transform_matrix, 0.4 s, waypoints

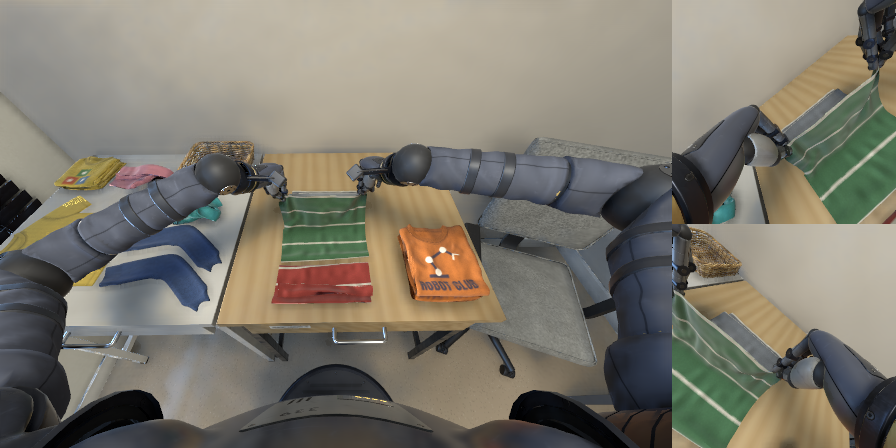R 587 -73 964, 11 13 -99, 96 25 14, 0, tips 14 45 124, 23 48 125, 4 51 126, -12 47 122, -28 49 109. L 569 142 958, 11 -17 -98, -97 21 -14, 0, tips 14 -43 125, 17 -52 126, 3 -48 125, -13 -47 122, -27 -49 110. Base. Head 0 52. Camera 126 0 1406, 61 0 -79, 0 -100 0
right matrix: -0.261 0.959 0.112 0.587 0.961 0.246 0.131 -0.073 0.098 0.142 -0.985 0.964; gripper: 0.000; thumb: 0.014 0.045 0.124; index: 0.023 0.048 0.125; middle: 0.004 0.051 0.126; ring: -0.012 0.047 0.122; little: -0.028 0.049 0.109
left matrix: -0.225 -0.969 0.106 0.569 -0.964 0.206 -0.167 0.142 0.140 -0.140 -0.980 0.958; gripper: 0.000; thumb: 0.014 -0.043 0.125; index: 0.017 -0.052 0.126; middle: 0.003 -0.048 0.125; ring: -0.013 -0.047 0.122; little: -0.027 -0.049 0.110
base: 0.000 0.000 0.000
head: 0.001 0.909

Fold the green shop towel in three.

right matrix: -0.259 0.959 0.114 0.588 0.961 0.244 0.131 -0.073 0.098 0.143 -0.985 0.961; thumb: 0.018 0.064 0.116; index: 0.020 0.038 0.121; middle: 0.005 0.045 0.123
left matrix: -0.223 -0.970 0.095 0.572 -0.964 0.204 -0.170 0.142 0.146 -0.129 -0.981 0.955; thumb: 0.018 -0.064 0.115; index: 0.019 -0.037 0.120; middle: 0.005 -0.044 0.122
base: 0.000 0.000 -0.001
head: -0.001 0.908
